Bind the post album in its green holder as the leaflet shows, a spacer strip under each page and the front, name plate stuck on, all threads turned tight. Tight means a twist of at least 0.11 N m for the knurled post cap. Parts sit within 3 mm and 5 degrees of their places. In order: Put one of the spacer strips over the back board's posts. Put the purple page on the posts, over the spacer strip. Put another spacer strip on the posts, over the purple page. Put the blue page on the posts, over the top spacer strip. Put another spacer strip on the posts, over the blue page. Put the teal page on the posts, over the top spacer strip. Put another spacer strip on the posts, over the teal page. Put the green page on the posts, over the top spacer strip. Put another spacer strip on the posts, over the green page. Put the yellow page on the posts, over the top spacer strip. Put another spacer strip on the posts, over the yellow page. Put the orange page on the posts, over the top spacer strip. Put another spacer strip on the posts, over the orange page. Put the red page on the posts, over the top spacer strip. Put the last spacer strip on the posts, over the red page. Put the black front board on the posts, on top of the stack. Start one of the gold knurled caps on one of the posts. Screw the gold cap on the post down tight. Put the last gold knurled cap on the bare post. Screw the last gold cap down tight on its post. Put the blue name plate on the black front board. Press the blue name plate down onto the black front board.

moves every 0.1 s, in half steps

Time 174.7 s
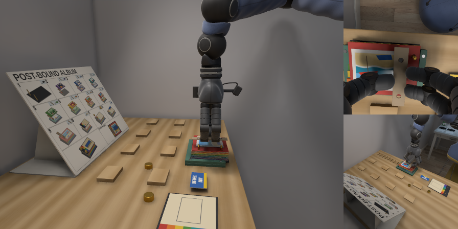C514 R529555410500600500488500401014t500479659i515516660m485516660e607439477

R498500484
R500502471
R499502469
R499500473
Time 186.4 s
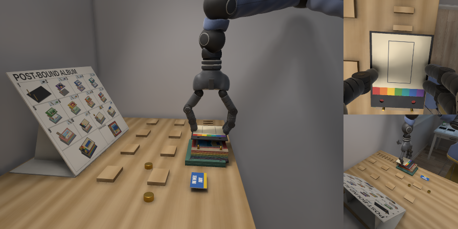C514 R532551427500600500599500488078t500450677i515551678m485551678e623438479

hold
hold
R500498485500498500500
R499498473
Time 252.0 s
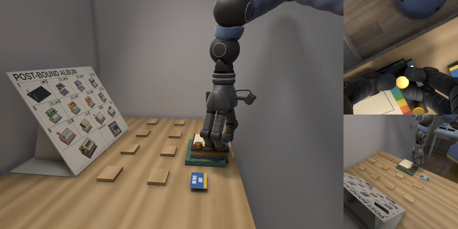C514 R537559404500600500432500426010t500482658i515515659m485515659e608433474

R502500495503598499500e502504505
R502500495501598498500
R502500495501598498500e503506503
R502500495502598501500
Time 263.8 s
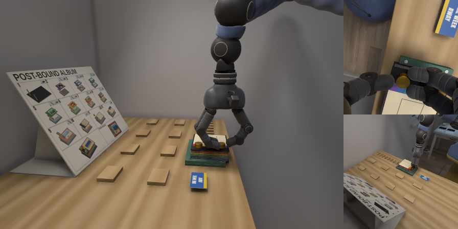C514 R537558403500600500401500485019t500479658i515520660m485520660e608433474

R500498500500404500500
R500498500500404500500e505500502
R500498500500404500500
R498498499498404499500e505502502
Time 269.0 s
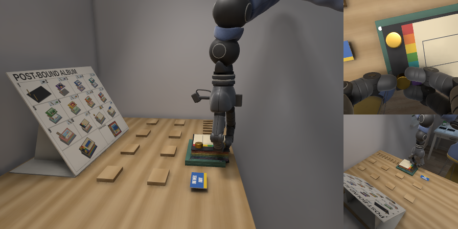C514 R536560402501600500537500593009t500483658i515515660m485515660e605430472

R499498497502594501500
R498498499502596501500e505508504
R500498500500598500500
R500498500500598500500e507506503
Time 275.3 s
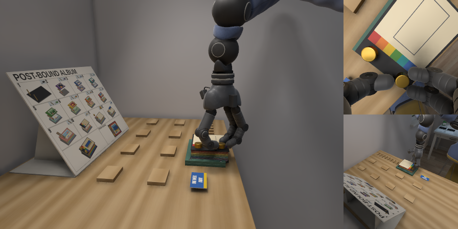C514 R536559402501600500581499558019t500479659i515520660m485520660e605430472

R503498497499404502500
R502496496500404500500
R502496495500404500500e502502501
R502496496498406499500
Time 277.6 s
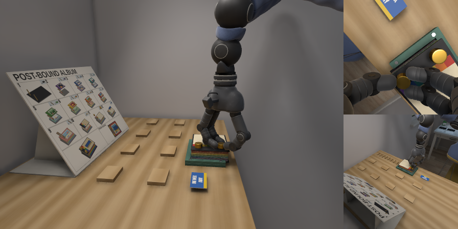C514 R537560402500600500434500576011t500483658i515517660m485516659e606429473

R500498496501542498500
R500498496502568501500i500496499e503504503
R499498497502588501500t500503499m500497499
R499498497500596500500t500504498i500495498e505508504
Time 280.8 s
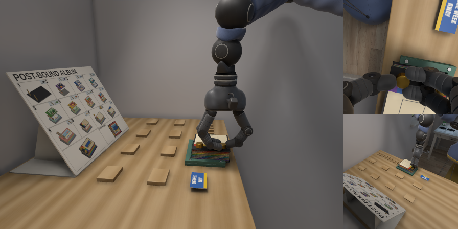C514 R538560403500600500400500508009t500483659i515516660m485513659e607434475

R499498493500558500500
R498498495502524501500t500506497i500495497m500500501
hold
hold
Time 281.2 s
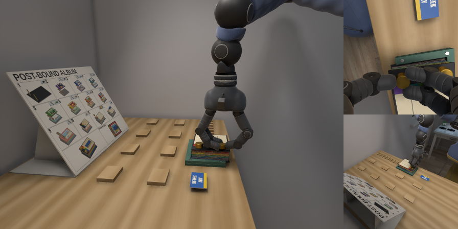C514 R538560403500600500406500534009t500483659i515516660m485514659e607434475

Rt500505497i500496498
Rt500502499i500498499
Rt500499500i500501500m500501500
R500498496t500498500i500502500m500502500
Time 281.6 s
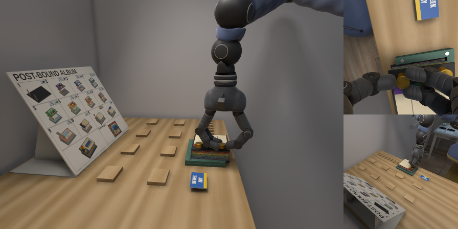C514 R538560403500600500406500534010t500482659i515516660m485514659e607434475

Rt500497500i500503500m500504500
R500498496500498500500t500497500i500503500
Rt500497500
Rt500499500i500502500m500502499
Ri500502500
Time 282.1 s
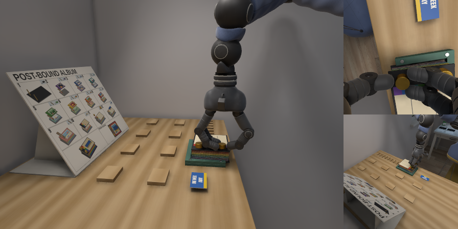C514 R537560403500600500406500534017t500478659i515519660m485518659e607434475

Ri500503501
R501496498500498500500i500503501
R501494498500486500500m500500501
R501492498500468500500
R501494498500440500500e508498501
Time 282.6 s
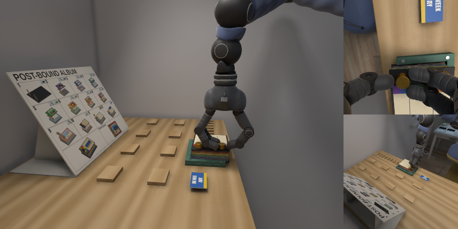C514 R538559403500600500403500522019t500478659i515521660m485519659e607434475

R501496498500416500500i500499500m500501501
R501498498500406500500e507502503
R500498500498402499500
R500498500498402499500e506498501
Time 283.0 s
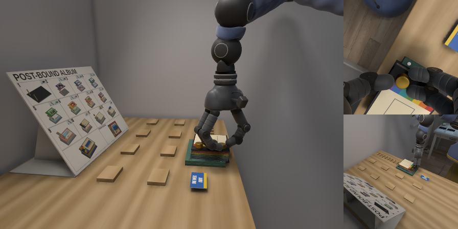C514 R537559403500600500409500458019t500478659i515520660m485520660e607434475

R500498500500402500500
R498496499499404502500
R498498499499404502500e506504501
R500498500500402500500
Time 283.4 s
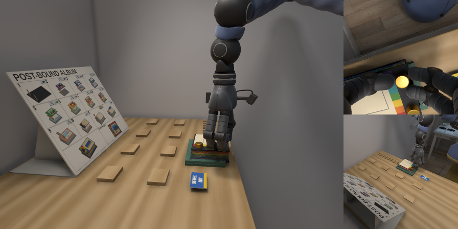C514 R537559404500600500460500408019t500478659i515520660m485520660e608433474

R499496497500402500500e501496498
R497496497500402500500
R497498497500402500500
R497498497500404500500e503502503
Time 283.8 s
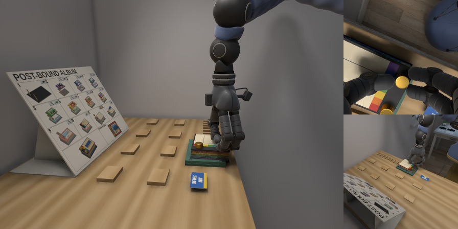C514 R537559404501600500531500405019t500478659i515520660m485520660e607432474

R497498497497404501500
R500496496497402501500e505498498
R500498496500402500500
R500496496500404500500
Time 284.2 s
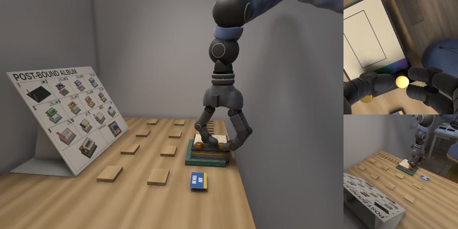C514 R536559403501600500586499450019t500478659i515520660m485520660e606431473

R500498496500404500500e502500501
R501498494499402502500
R500500491497402501500e503498499
R501502494498402499500t500498501
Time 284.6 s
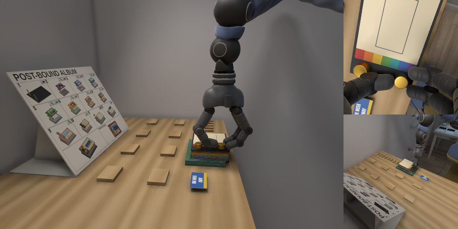C514 R536559403500600500599500510019t500479658i515520660m485520660e606430473

R502498496500402500500
R502496495500402500500e502500501
R504496495500402500500
R502498495500404500500e504498502
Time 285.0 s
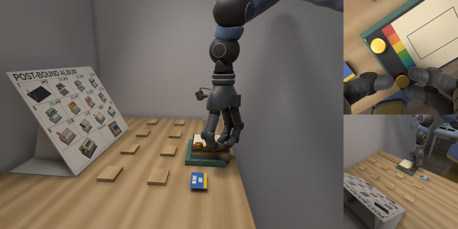C514 R536559402501600500561500579019t500478659i515520660m485520660e606429472

R502498496500404500500
R502496496500404500500e505500502
R503498497497402501500
R503498497497402501500e510502502
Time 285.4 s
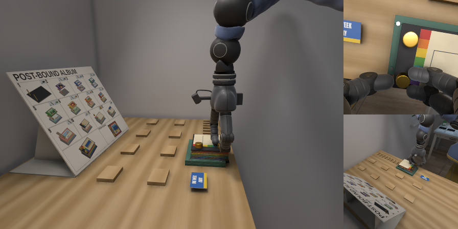C514 R537559402500600500493500600019t500478659i515520660m485520660e606429472

R503498497500406500500
R503498497500426500500
R503502499500450500500
R501502498500476500500
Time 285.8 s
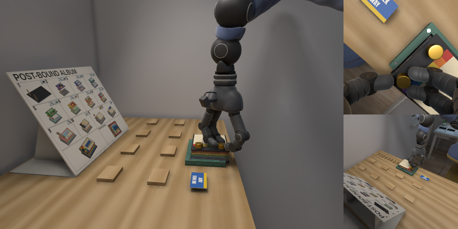C514 R537560402500600500442500581019t500478659i515520660m485520660e606429472

hold
R501498498500500500500
R501496498
Rt500505500i500495500m500496500
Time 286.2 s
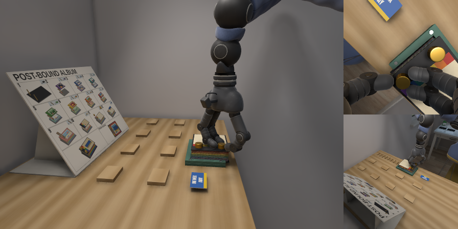C514 R537560402501600500439500579019t500478659i515520660m485520660e606429473

Rm500495500
Rt500505500i500495500m500495500
Rt500499500i500499500m500495500
Rt500501498i500498498m500498499
Rt500506496i500494497m500496497
Rt500510494i500491495m500493495
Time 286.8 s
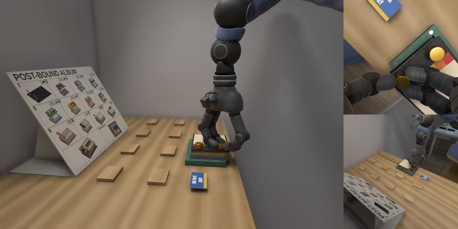C514 R537560402501600500439501579011t500482658i515516660m485515660e606429473

Rt500507496i500493497m500495497
R499496497500502500500t500508496i500493497m500494497e504498500
R499498497500516500500m500494498e504500500
R499500497502536501500
R499500497502562501500i500493497
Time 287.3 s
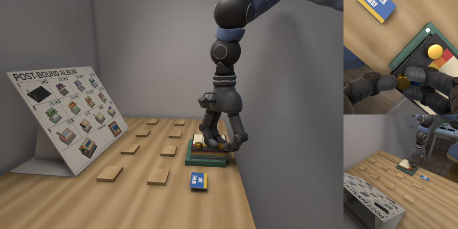C514 R537560402500600500450500587009t500483658i515515660m485514659e606429472

R499498497500584500500t500509496i500492497m500493497e505510504
R499498497501594498500t500510495i500491496m500492496
R499500497501594498500e501506503
R499500497502594501500t500511494i500490495m500491496
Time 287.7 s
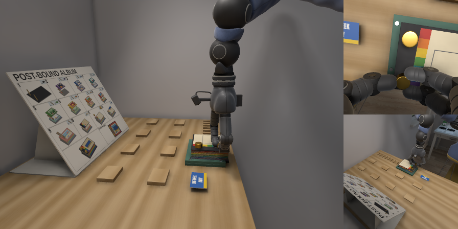C514 R537560402501600500513500599008t500483658i515515660m485514659e605430472

R499498497502596501500e506508505
R498498499500596500500
R498498499500596500500e505508504
R500498500502594501500
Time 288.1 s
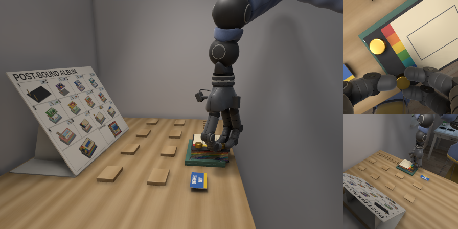C514 R536560403500600499575500566008t500483658i515515659m485514659e605430473

R500498500503596499500e505506504
R500498500501596498500
R500498500502594501500e508508506
R503498499502594501500
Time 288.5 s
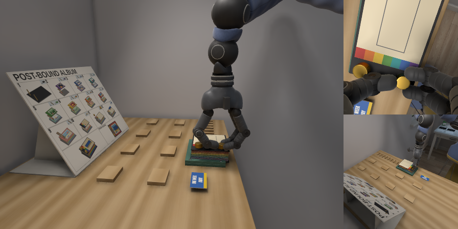C514 R536560403501600500599499510008t500484658i515515659m485514659e606431473

R502498501503596499500e506508507
R504502502501598498500e506508505
R503500499499598497500
R503498499501598498500e507508508
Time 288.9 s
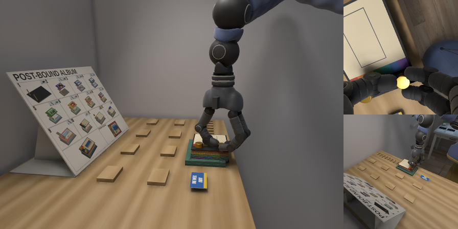C514 R536560403500600500577500437007t500484658i515515660m485512659e606432474

R504498500501596498500
R503498497502596501500e508508506
R503498497502596501500
R503498497500596500500e506506501
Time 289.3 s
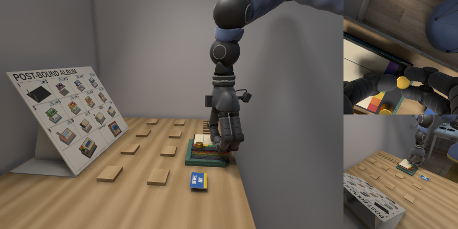C514 R537560404500600500517500401007t500484658i515515660m485512659e607433474

R503498497501596498500
R502498496503596499500
R502498496502596501500e505508504
R502498495500594500500
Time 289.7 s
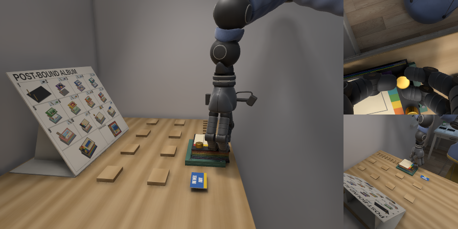C514 R537560404501600500456500410008t500483658i515515660m485512659e607434475

R502498495500594500500e505508502
R502498495503596499500
R501498494503596499500e501506503
R500498496500596500500
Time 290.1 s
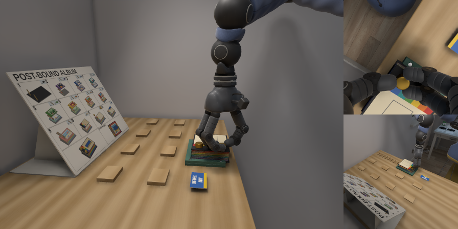C514 R538560403501600500408501460007t500483658i515513659m485514659e607434475

R500498496500596500500e507506503
R500498496501584498500i500494497
R499496497503550499500
Ri500497498m500488495
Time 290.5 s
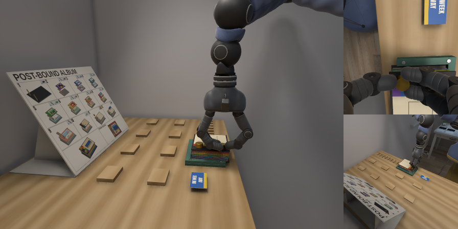C514 R537560402501600500403501524006t500483658i515509658m485516660e606434475

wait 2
Rt500507496i500499499m500492496
R500498500t500502499i500499500m500498499
Rt500499500i500501500m500501500
Rt500498500i500503500m500502500
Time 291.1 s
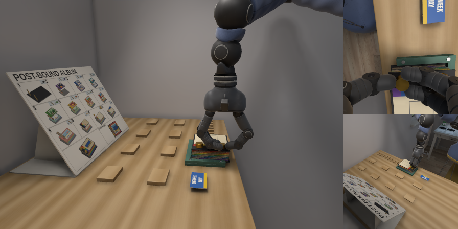C514 R537560402501600501403500525009t500482658i515509659m485517660e606434475

Rt500497500i500504500m500503500
Rt500496500i500505500m500504500
hold
Rt500497500i500503500
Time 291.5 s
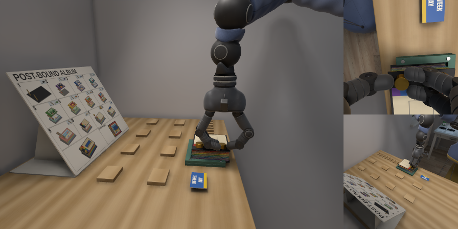C514 R537560403501600500403501525016t500478658i515514658m485520660e606435475

Ri500502500
Rt500499500
R501492498t500501500
R501474498t500502500i500499500m500501501
R501458498m500499500
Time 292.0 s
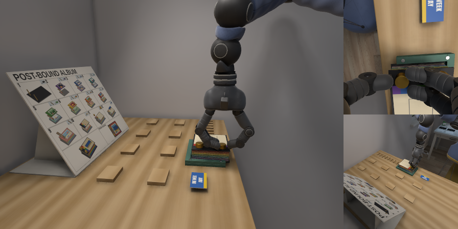C514 R537558403501600500403501525018t500478658i515516659m485521660e607434475

R500450496t500501500i500503500e525478498
R500456496i500504501e522480499
R502474496i500504501e515490500
R501492498500500500500i500503501e510500502
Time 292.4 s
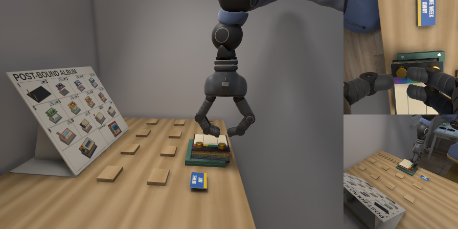C514 R537550403500600500403500525018t500479658i515518659m485521660e611429473

hold
hold
Rt500499502i500502502m500501502
Rt500488511i500512510m500511510
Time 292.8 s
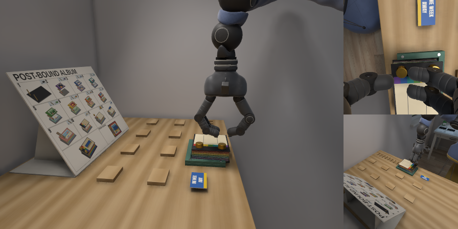C514 R537550403500600500403500525021t500478659i515521661m485521661e611429473

Rt500466521i500535520m500535520
Rt500445518i500556518m500556518
Rt500444508i500553509m500553509
Rt500465500
